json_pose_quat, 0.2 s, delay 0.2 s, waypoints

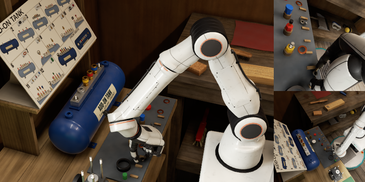R 418 4 41, 6 7 -100, -65 -76 -9, 16, tips 21 40 176, 22 92 178, 9 62 96, -14 58 86, -30 58 77. Base. Camera 187 1088 1263, 18 -76 -63, -97 -24 1
{"arm": {"position": [0.418, 0.004, 0.041], "rotation": [0.042, -0.937, 0.345, -0.015], "gripper": 0.016, "thumb": [0.021, 0.040, 0.176], "index": [0.022, 0.092, 0.178], "middle": [0.009, 0.062, 0.096], "ring": [-0.014, 0.058, 0.086], "little": [-0.030, 0.058, 0.077]}, "base": [0.000, 0.000, 0.000]}

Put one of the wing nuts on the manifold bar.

{"arm": {"position": [0.418, 0.004, 0.091], "rotation": [0.043, -0.960, 0.278, -0.012], "gripper": 0.001, "thumb": [0.022, 0.053, 0.173], "index": [0.024, 0.080, 0.175], "middle": [0.009, 0.062, 0.091], "ring": [-0.014, 0.059, 0.081], "little": [-0.031, 0.059, 0.073]}}
